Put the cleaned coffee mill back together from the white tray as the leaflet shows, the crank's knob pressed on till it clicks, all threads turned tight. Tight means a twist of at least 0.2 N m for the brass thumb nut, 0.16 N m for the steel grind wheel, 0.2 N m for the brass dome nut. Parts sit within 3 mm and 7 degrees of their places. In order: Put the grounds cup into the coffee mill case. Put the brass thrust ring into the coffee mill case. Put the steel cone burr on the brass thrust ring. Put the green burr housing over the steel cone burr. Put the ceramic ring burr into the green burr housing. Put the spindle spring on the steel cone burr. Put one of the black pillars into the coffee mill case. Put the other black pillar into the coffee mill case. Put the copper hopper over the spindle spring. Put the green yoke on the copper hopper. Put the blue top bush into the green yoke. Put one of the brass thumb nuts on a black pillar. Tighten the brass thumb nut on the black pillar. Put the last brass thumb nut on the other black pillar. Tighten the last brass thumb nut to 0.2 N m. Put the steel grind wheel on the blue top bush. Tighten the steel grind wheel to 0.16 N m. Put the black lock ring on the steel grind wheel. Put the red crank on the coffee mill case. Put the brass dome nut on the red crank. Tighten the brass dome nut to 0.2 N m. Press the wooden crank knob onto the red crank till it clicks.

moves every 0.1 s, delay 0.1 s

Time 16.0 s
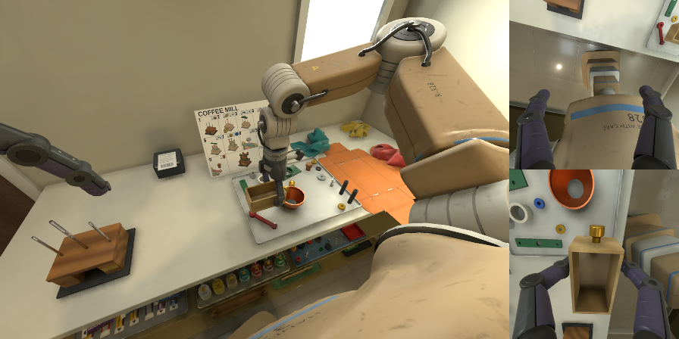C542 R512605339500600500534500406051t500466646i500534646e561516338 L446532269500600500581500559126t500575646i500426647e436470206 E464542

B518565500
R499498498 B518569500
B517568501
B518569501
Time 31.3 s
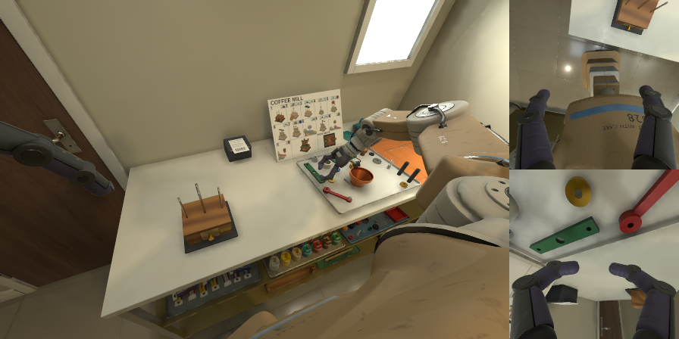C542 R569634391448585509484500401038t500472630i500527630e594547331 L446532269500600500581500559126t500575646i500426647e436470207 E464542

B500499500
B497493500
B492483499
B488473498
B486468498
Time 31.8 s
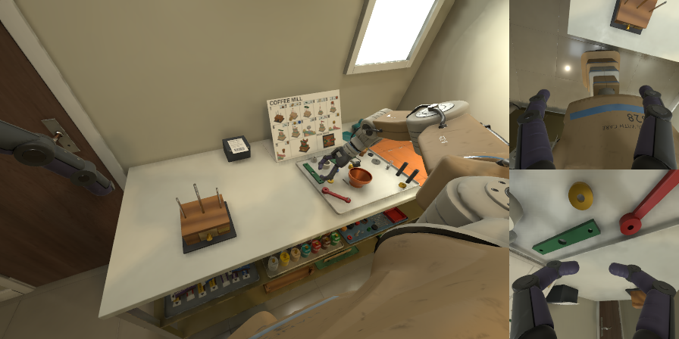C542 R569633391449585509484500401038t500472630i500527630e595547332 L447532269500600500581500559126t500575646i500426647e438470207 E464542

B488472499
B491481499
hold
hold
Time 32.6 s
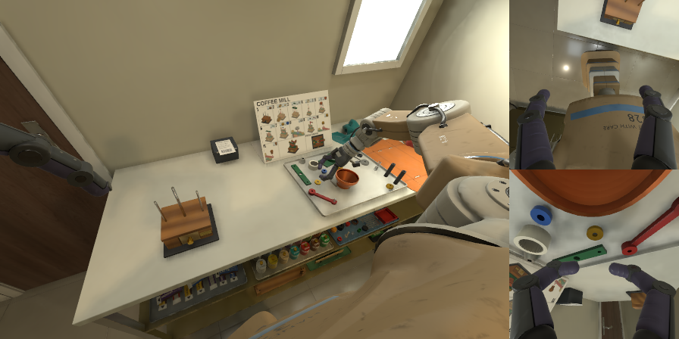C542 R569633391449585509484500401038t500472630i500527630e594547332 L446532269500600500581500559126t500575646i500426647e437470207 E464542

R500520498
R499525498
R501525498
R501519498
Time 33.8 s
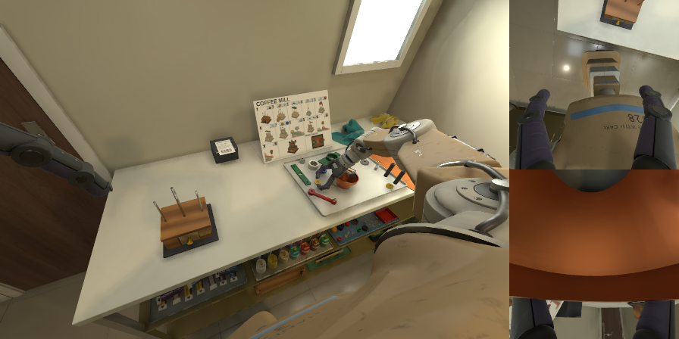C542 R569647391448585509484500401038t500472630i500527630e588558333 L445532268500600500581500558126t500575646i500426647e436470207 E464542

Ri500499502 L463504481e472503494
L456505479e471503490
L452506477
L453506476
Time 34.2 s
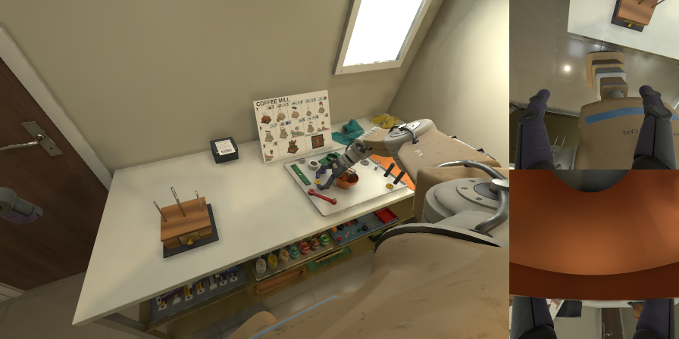C542 R569647391448585509484500401038t500472630i500527630e588558333 L430534261501600500581499559126t500575646i500426647e425471203 E464542

L452506476
L452506477
Ri500500501 L453505477
L455505478e487505490
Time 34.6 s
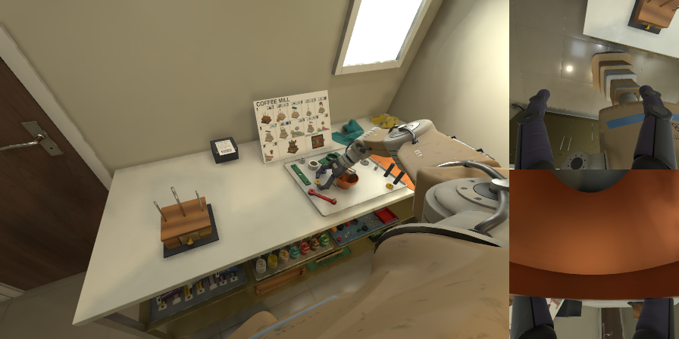C542 R569647391448585508484500401038t500472630i500527631e588558333 L410537252501600500581499559126t500575646i500426647e417472195 E464542

L461505481e487505494
Rt500501500 L471504485
L485501491
L495499496
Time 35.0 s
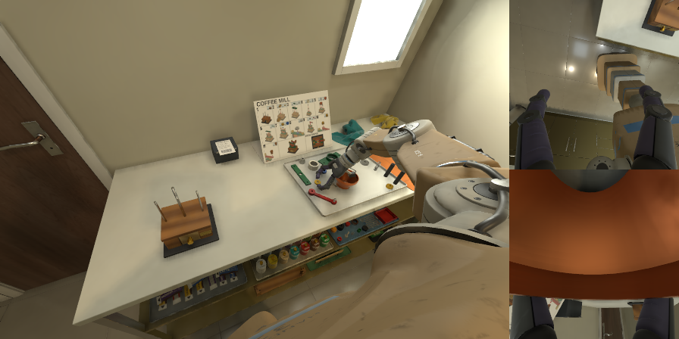C542 R569647391448585508484500401038t500472630i500527631e589558333 L396540246501600500581499559126t500575646i500426647e412474190 E464542

Ri500501501
hold
hold
hold
L500499498
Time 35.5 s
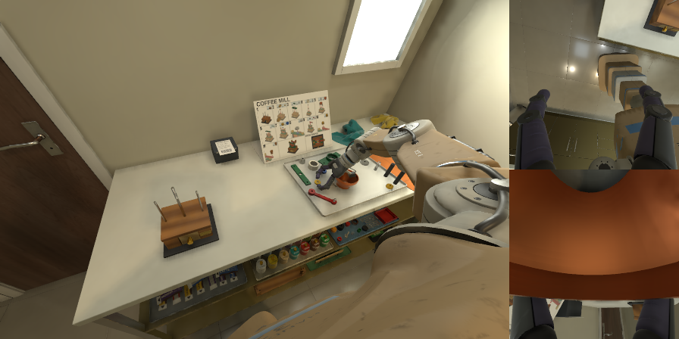C542 R569647391448585508484500401038t500473630i500527630e588558333 L395539245500600500581500559126t500575646i500426647e412474190 E464542

L500498497
hold
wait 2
Rt500511500i500489500
Rt500503499i500496499
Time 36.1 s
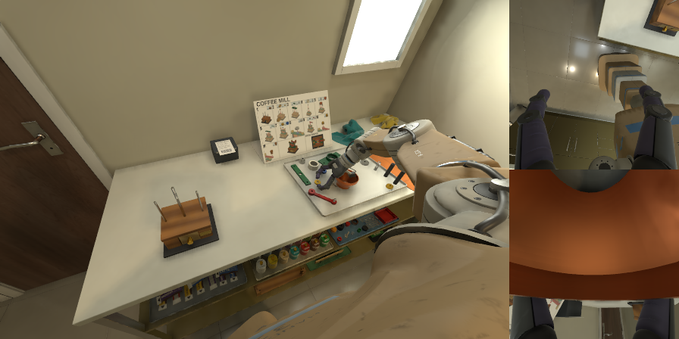C542 R569647391448585509484500401038t500473630i500527630e588558333 L395539245500600500581500559126t500575646i500426647e413474190 E464542

Rt500504498i500491497
Rt500505497i500488495
R500496499
R500491498t500505499
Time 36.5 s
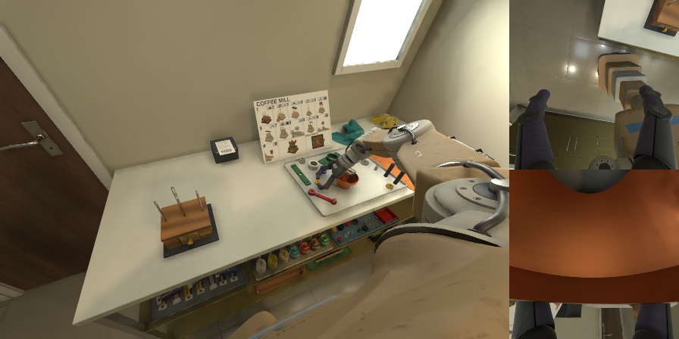C542 R569648391448585509484500401023t500479628i500519628e588558333 L395539245500600500581500559126t500575646i500426647e413474190 E464542

R499482498t500506498i500494498
R499471498t500504499i500497500
R494461496500501500500t500503499i500498500
R485456492500503500500i500497499
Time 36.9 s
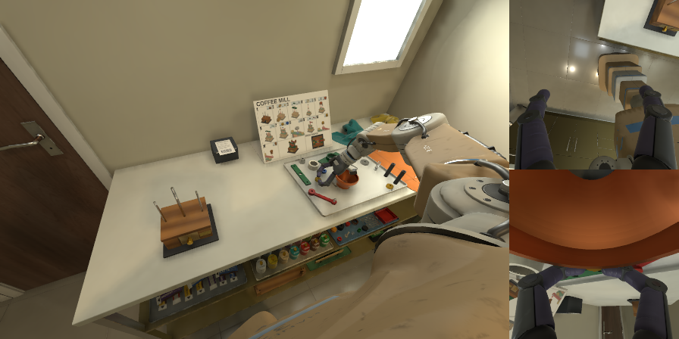C542 R569642391448585509483500401020t500481629i500518629e592552332 L395539245500600500581500559126t500575646i500426647e412474189 E464542

R470459484499507500500t500503498i500495498
R455467477499511500500t500504498i500494497
R447474473500514500500t500505498i500492497
R442476472500514501500t500505497i500491496
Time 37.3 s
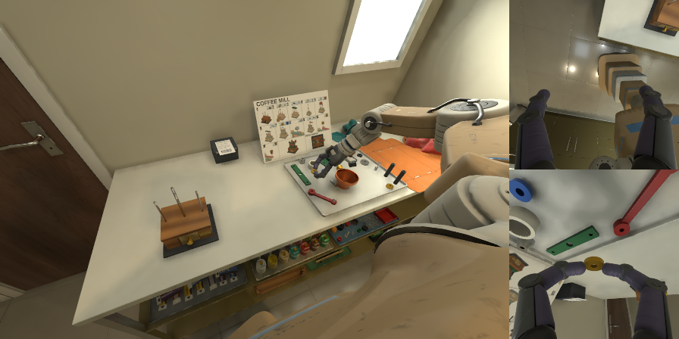C542 R558626386450585514473500404020t500481629i500518629e603543325 L395539245500600500581500559126t500575646i500426647e412474190 E464542

R440476472500515501500t500505498i500492497
R442478473500515501500t500504498i500494497
R442478472500515501500t500505498i500493497
R442477472499514501500t500506497i500491496e472489523 Le501500502
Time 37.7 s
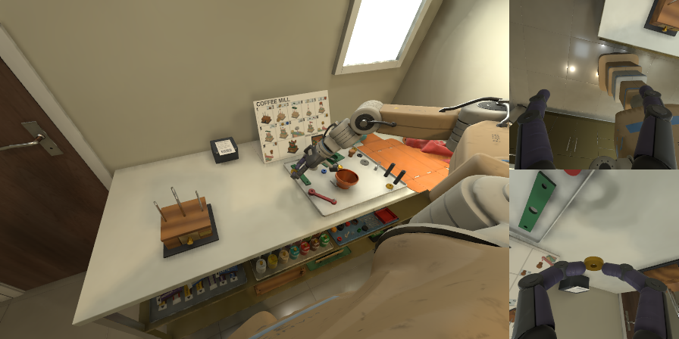C542 R534617376454585525453501412020t500481629i500518629e606542323 L395539245500600500581500559126t500575646i500426647e413474190 E464542

R441476472499515500500t500505497i500493496
R443477474500515500500i500491496
R442478473500514500500t500506496i500490495
R442478473500513501500e425474525
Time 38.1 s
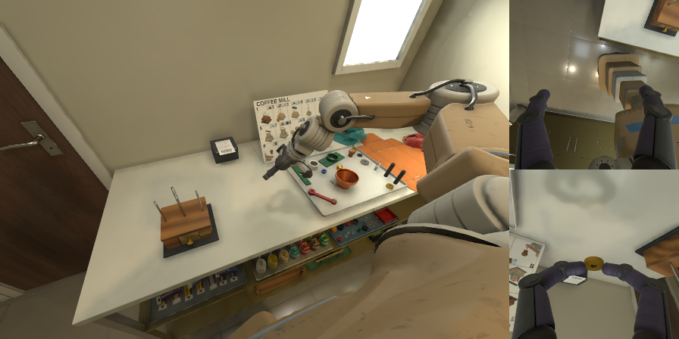C542 R510608365460585534435501424020t500481630i500518629e590536334 L395539245500600500581500559126t500575646i500426647e413474190 E464542

R442477472499513501500t500508496i500488495
R442478472499513500500e412462503
R443478472499513500500e411456488
R443477473500513500500e415456474
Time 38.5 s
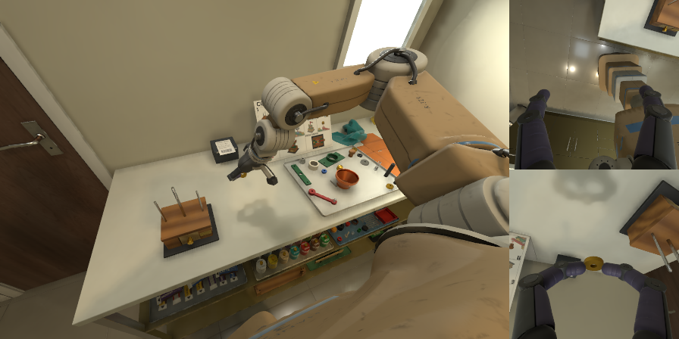C542 R486600354467585540423500437020t500481629i500517630e558523341 L395539245500600500581500559126t500575646i500426647e413474190 E464542

R444478473500513500500e422466465
R443478473500512500500e428474457 L501499499
R443478473500512500500t500507497i500490495e434482452
R445479474500512500500t500505498i500493497e440489447
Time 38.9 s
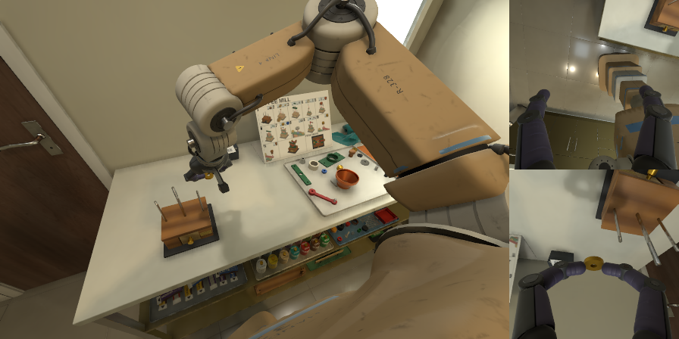C542 R463591344475585546412500452020t500481630i500517630e525508327 L396539245500600500581500559126t500575646i500426647e414474190 E464542

R453488478500510501500t500504498i500495497e450501454
R470505485501506501500t500504498e467512472
R487514493i500494497
R497509498500500501500
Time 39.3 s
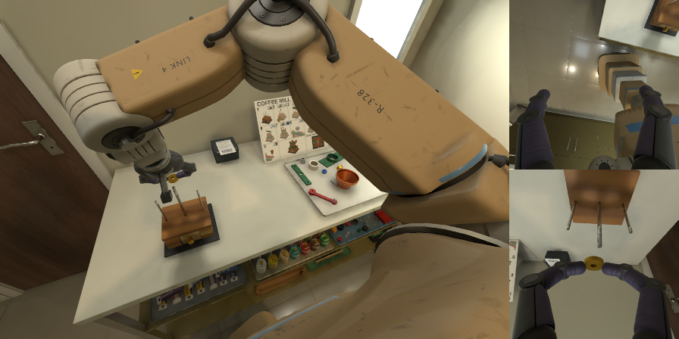C542 R444587336483585549406501466020t500481630i500518630e505507310 L396539245500600500581500559126t500575646i500426647e414474190 E464542

hold
hold
hold
L501499499
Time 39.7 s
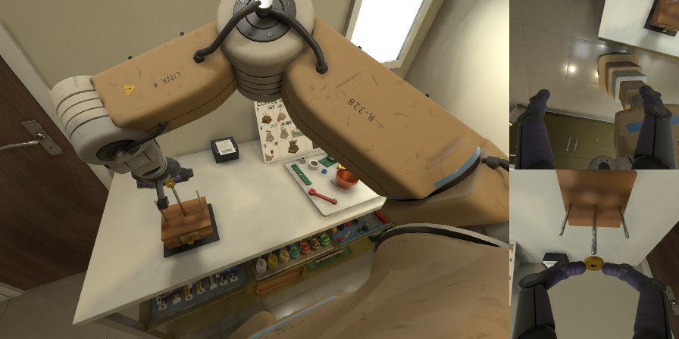C542 R443590335482585549406500466020t500481630i500518630e503509309 L396539245500600500581500559126t500575646i500426647e414474190 E464542

hold
R503500501
R504500501
hold
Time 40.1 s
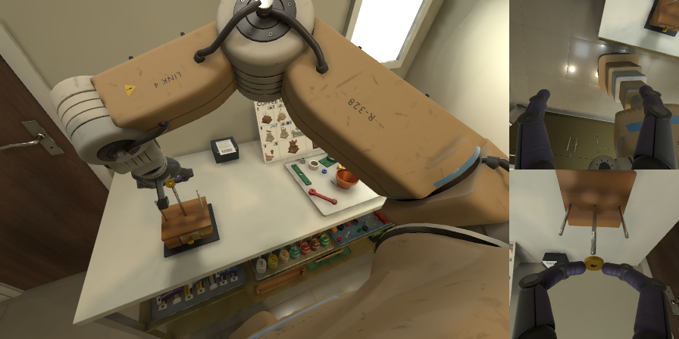C542 R443590335482585549406500466020t500481630i500518630e504509309 L395539245500600500581500559126t500575646i500426647e414474190 E464542

hold
hold
R501503500495501498500
R501507500491501496500
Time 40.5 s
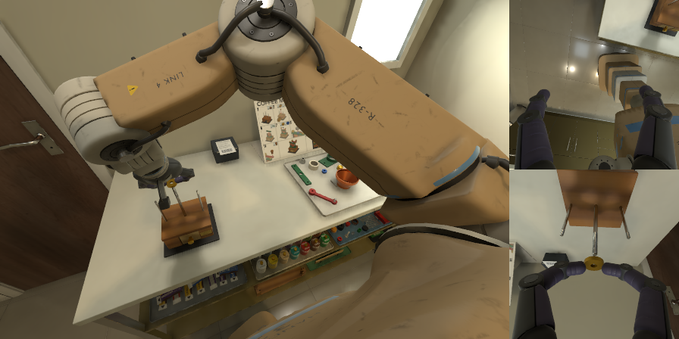C542 R443590335482585549406500466020t500481630i500518630e504509310 L395539245500600500581500559126t500575646i500426647e414474190 E464542

R501509500
R501507499
R502503499
hold
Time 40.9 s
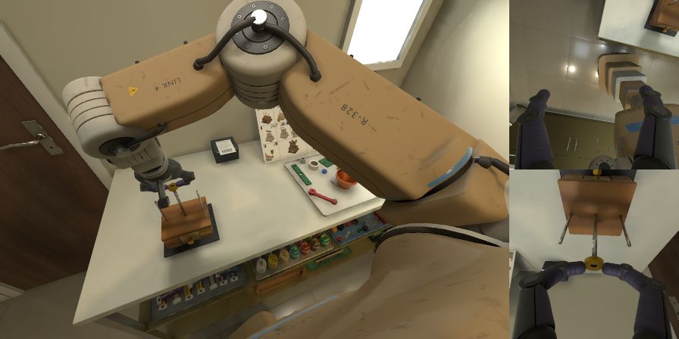C542 R443594335486589543406501466020t500481630i500518630e503511310 L396539245500600500581500559126t500575646i500426647e414474190 E464542

hold
hold
R502508500
R502517499
R501522499
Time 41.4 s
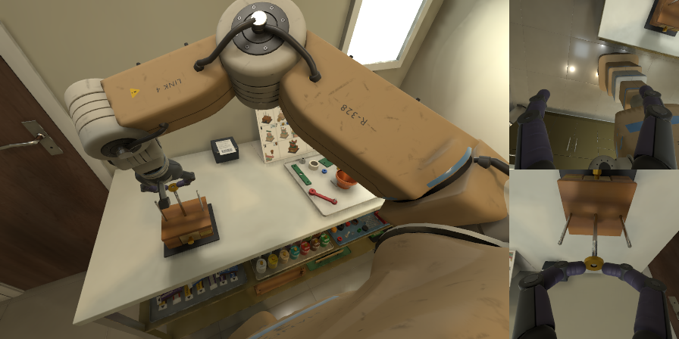C542 R443595335486589543406501466020t500481630i500518630e503512311 L396539245500600500581500559126t500575646i500426647e414474190 E464542

R502521499
R502516500
R502510499
R502504499
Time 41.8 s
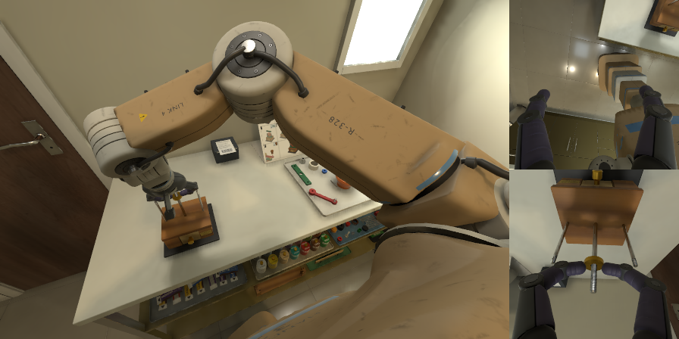C542 R443604335486589543406501466020t500481630i500518630e501518312 L396539245500600500581500559126t500575646i500426647e414474190 E464542

hold
R502499500499500500500
hold
hold
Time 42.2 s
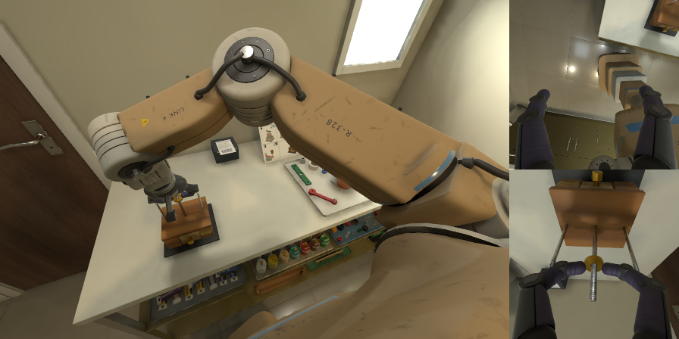C542 R443606335486589542406501466020t500481630i500518630e501519312 L396539245500600500581500559126t500575646i500426647e414474190 E464542

R501510499
R501523499
R502532500
R502535500i500493496e495533505
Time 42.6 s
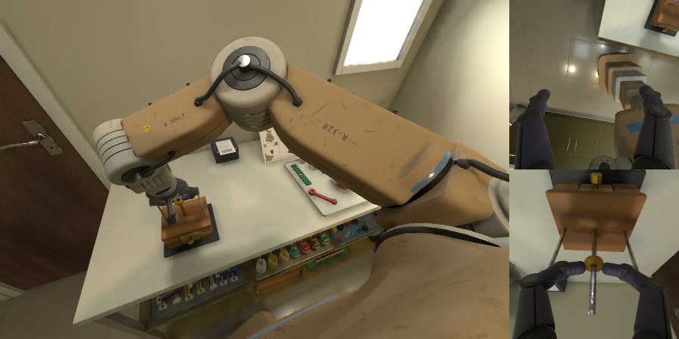C542 R443610335486590542406501466020t500481630i500518630e500522313 L396539245500600500581500559126t500575646i500426647e414474190 E464542

R502532499i500494497e496535505
R502528500
R502519500
R502511499
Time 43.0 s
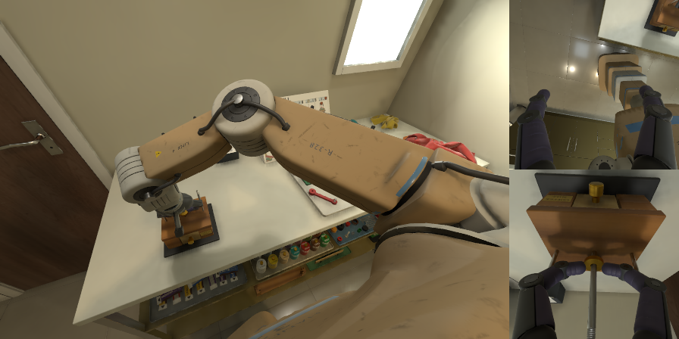C542 R443624335486590542406501467020t500481630i500518630e498534314 L396539245500600500581500559126t500575646i500426647e414474190 E464542

R502504499
hold
hold
Rt500502500i500497499
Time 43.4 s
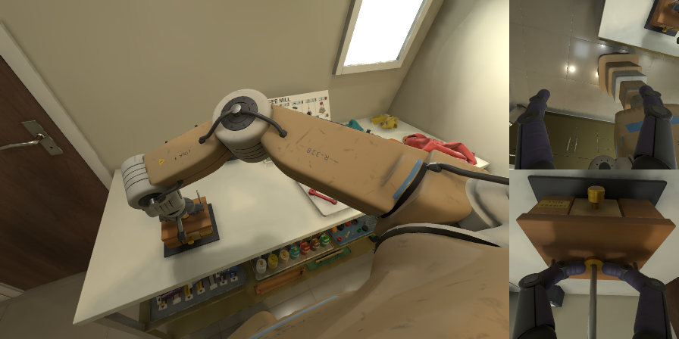C542 R443627335486590542406501466020t500481630i500518630e498537314 L396539245500600500581500559126t500575646i500426647e414474190 E464542

Rt500499500i500499500
Rt500498500i500502500
R501499500t500495500i500505500
Rt500494500i500507500
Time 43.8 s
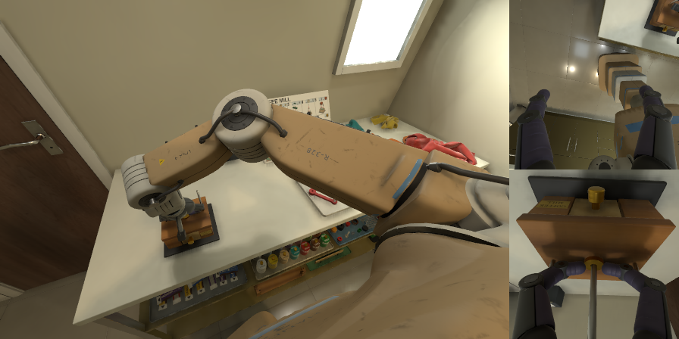C542 R443627335486590542406501466021t500480630i500518630e498537314 L396539245500600500581500559126t500575646i500426647e414474190 E464542

hold
hold
hold
hold
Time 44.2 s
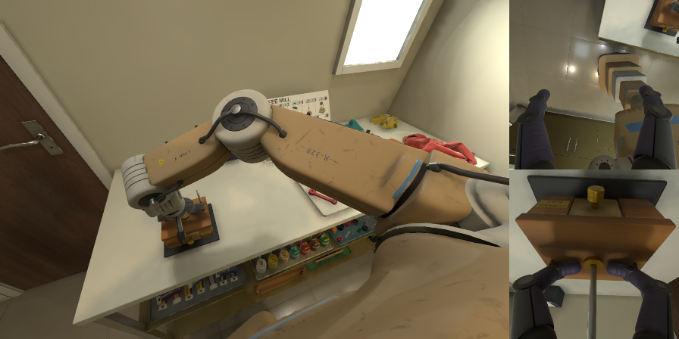C542 R443628335486590542406501466033t500474630i500524630e498537314 L396539245500600500581500559126t500575646i500426647e414474190 E464542

hold
R504496495
R507492486
R516490483
R530492486501500500500
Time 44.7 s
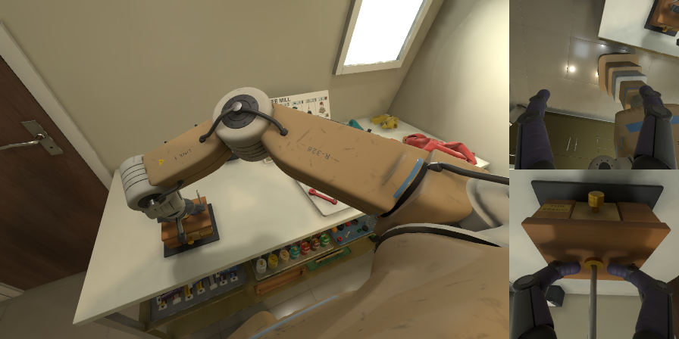C542 R444626333486590542406501466034t500474630i500525630e498536314 L396539245500600500581500559126t500575646i500426647e414474190 E464542

R543496501502501501500
R550499519502501501500
R553499532502501501500
R554500535503501501500
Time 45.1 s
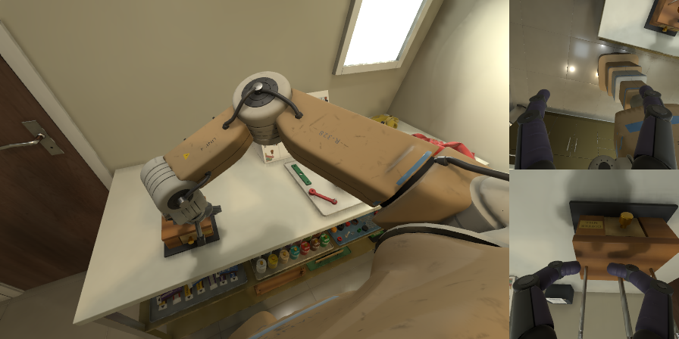C542 R459625333485588544406500467034t500474630i500525630e507532324 L396539245500600500581500559126t500575646i500426647e414474190 E464542

R553500535503502501500
R552500534503502500500
R553499535503501500500e554497522
R551499535502501501500e559501519
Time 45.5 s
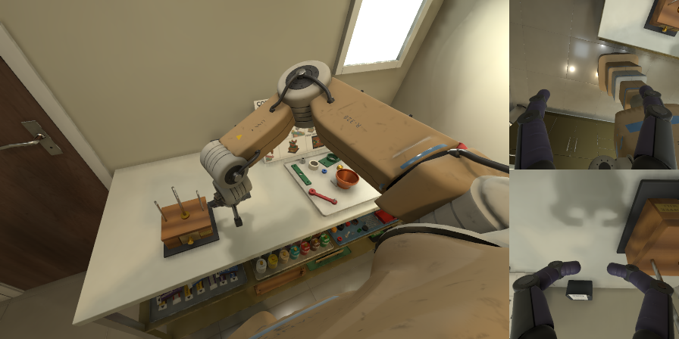C542 R481625348484586548405500469034t500474630i500525630e527531336 L395539245500600500581500559126t500575646i500426647e414474190 E464542

R550500536502501501500e566508515
R551501538503501501500e569510509
R548499540503501501500e570513501
R546498541503501501500e566513496
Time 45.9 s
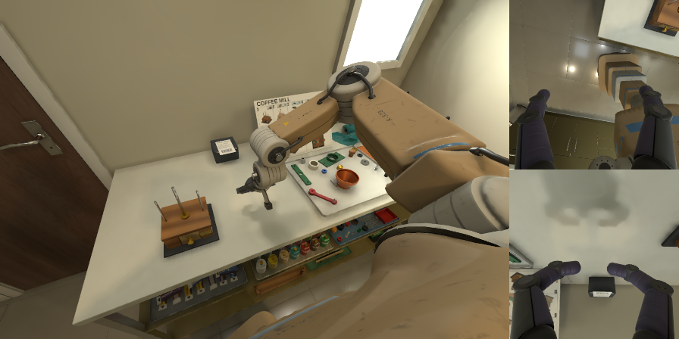C542 R502625363484584551405500470034t500474630i500525630e554533343 L395539245500600500581500559126t500575646i500426647e413474190 E464542

R547499543
R544499544503501501500
R542499545e542512487
R542499547503500500500e532511487
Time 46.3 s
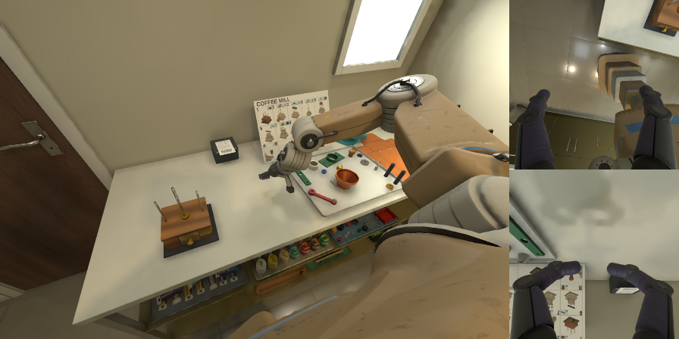C542 R520626382483583554404500471034t500474630i500525630e579538339 L395539245500600500581500559126t500575646i500426647e413474190 E464542

R541499547503500500500e523507491
R539499547503500501500e512504494
R539499547503501501500e505505497
R539499547503501501500e498505501
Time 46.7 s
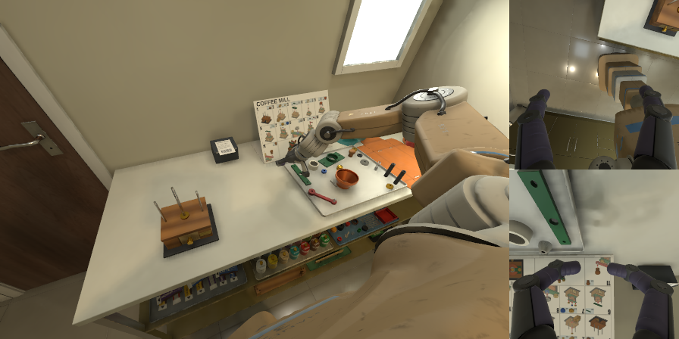C542 R537626402483581556404500472034t500474630i500525630e589541335 L395539245500600500581500559126t500575646i500426647e413474190 E464542

R538499547503501501500e491506504
R537499545503501501500e484509508
R530506537
R518516522502500500500
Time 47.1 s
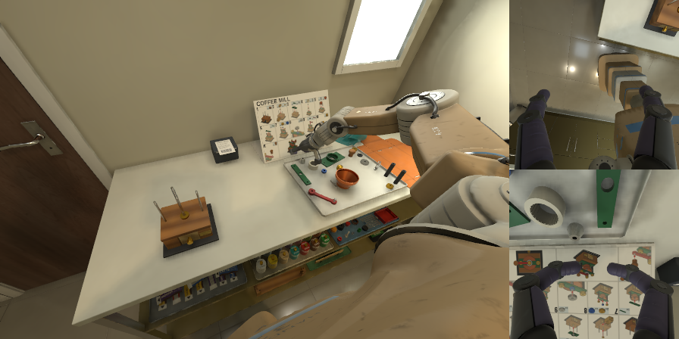C542 R554626422483579559404499473034t500474630i500525630e587543336 L395539245500600500581500559126t500575646i500426647e413474190 E464542

R507518509
hold
hold
hold
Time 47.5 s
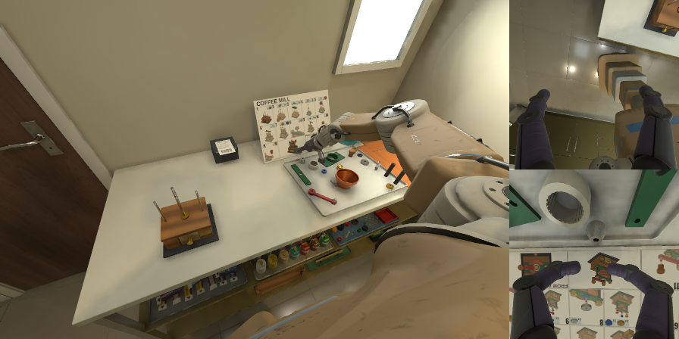C542 R559632429483578561404500473034t500474630i500525630e581549337 L395539245500600500581500559126t500575646i500426647e413474189 E464542

R499499498
R499499498
R499504497
R500514496
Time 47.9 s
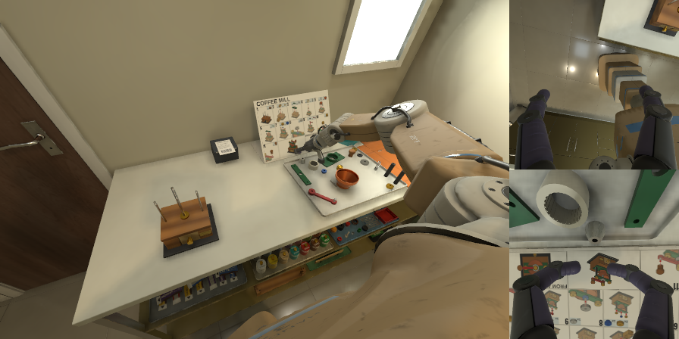C542 R559633429483578561404500473034t500474630i500525630e581549338 L395539245500600500581500559126t500575646i500426647e413474190 E464542

R499523496
R500526497
R499522498500500500500
R499516498
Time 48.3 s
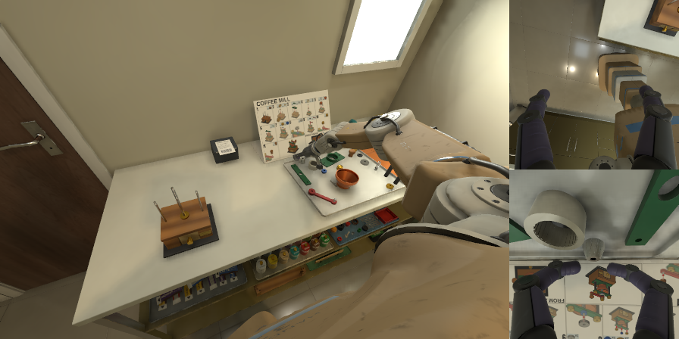C542 R559641428483578561404500473034t500474630i500525630e578555338 L395539245500600500581500559126t500575646i500426647e413474190 E464542

R499508497
R500502497
hold
hold
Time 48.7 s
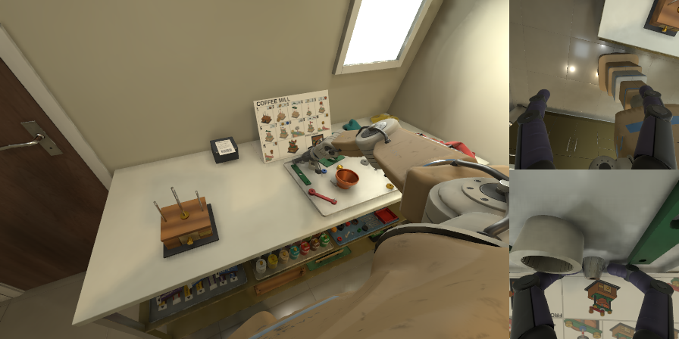C542 R559647428483578560404500473034t500474630i500525630e575560337 L395539245500600500581500559126t500575646i500426647e413474190 E464542

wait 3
R499496498
R498496498
R499496498
hold
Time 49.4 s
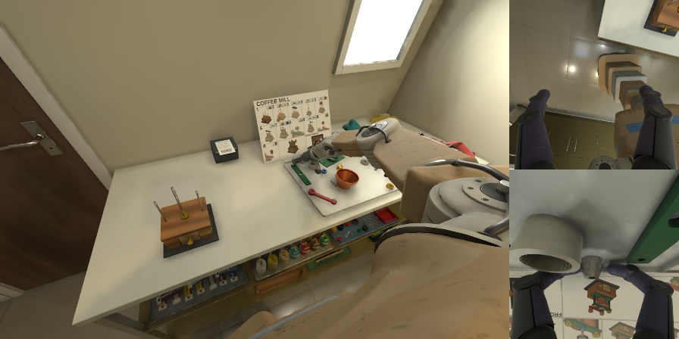C542 R559646428483578561404500473034t500474630i500525630e575560338 L395539245500600500581500559126t500575646i500426647e413474190 E464542

hold
Rt500503500i500499500
Rt500507500i500489501
hold
Rt500501499i500500499
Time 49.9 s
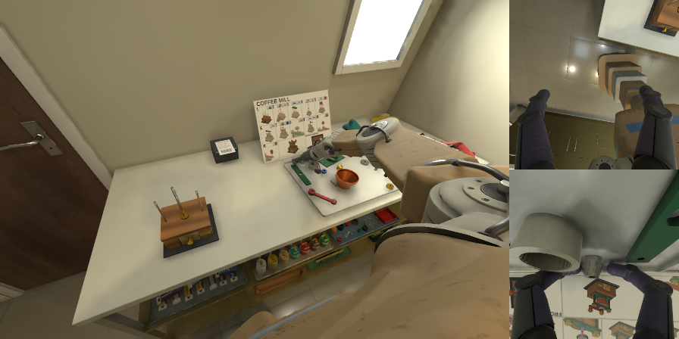C542 R559646428483578561404500473029t500477630i500523630e575560338 L395539245500600500581500559126t500575646i500426647e413474190 E464542

Rt500503497i500498496
Rt500506496i500494494
Rt500507497i500491495
R499495498t500508497i500489496
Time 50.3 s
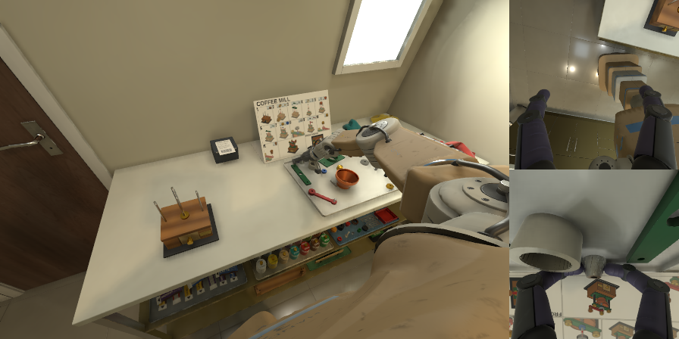C542 R559646428483578560404500473025t500479629i500521629e575560338 L395539245500600500581500559126t500575646i500426647e413474190 E464542

R500491498
R496483495t500507497i500490496
R491476491t500504498i500494498
R478472481500499500500
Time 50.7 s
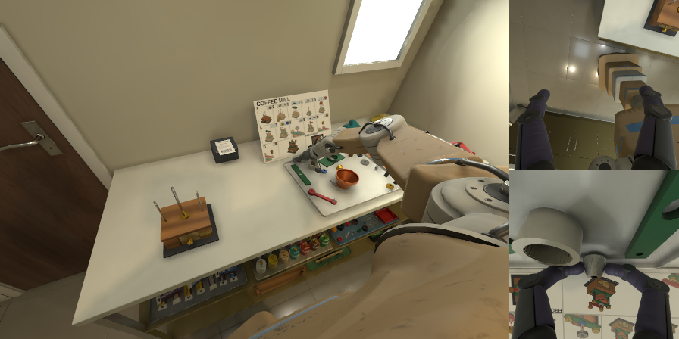C542 R558643427483578561404500473025t500479630i500521630e577557337 L395539245500600500581500559126t500575646i500426647e413474189 E464542

R464473470i500493497e514474499
R454474463500499500500t500505498i500492497
R451474461500499500500t500506497i500491496
R450474460499498500500t500507496i500490495
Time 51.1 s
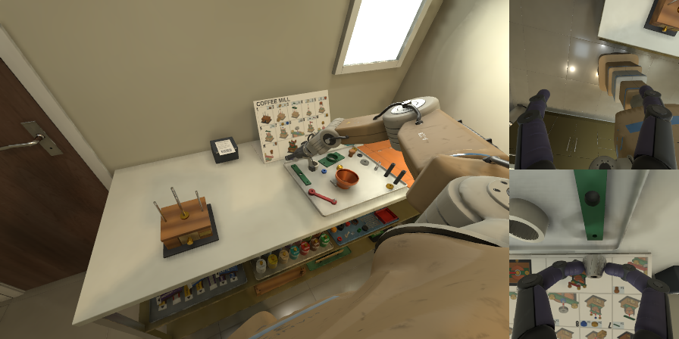C542 R545633417483578561404500472025t500479630i500521630e585546337 L395539245500600500581500559126t500575646i500426647e413474190 E464542

R451475461t500508496i500489495
R450475460e482488508
R451475461500499500500t500509496i500488495e474486509
R450474460e466484511
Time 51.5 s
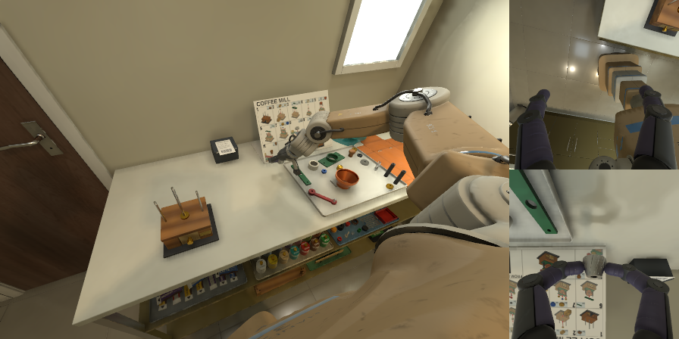C542 R525623401482578560404500471025t500479630i500521630e583541338 L395539245500600500581500559126t500575646i500426647e413474190 E464542

R450475460500499500500
R451475461
R451475461499499500500
R450475461e442481502
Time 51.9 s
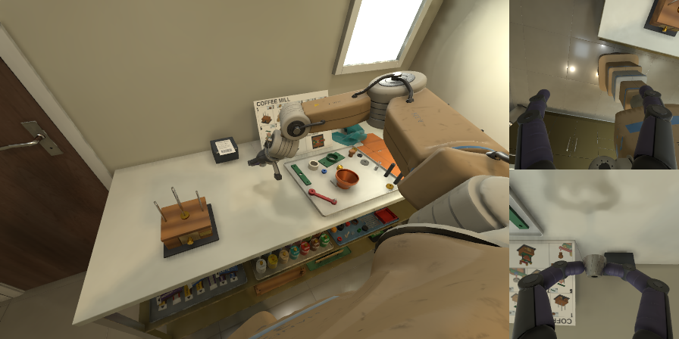C542 R505613385480577560405500469025t500480630i500521631e568535342 L395539245500600500581500559126t500575646i500426647e413474190 E464542

R451476460e436471495
R451475459500499499500e433463486
R451474460e436462478
R453475461e440464470
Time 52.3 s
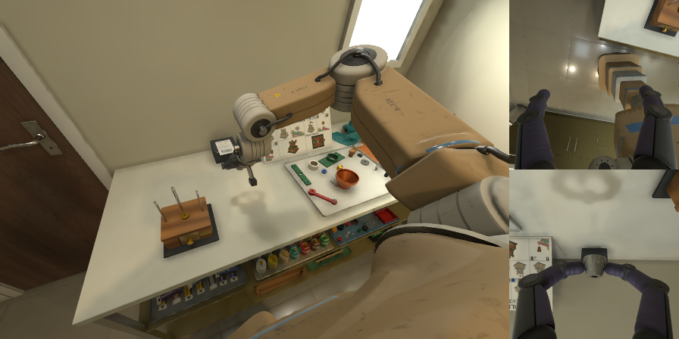C542 R484603369479578559405500468025t500480630i500521631e543524340 L395539245500600500581500559126t500575646i500426647e413474190 E464542

R452474461e444468465
R453476461500499500500e451475462
R453475461e457479460
R454476462499499500500e460482456
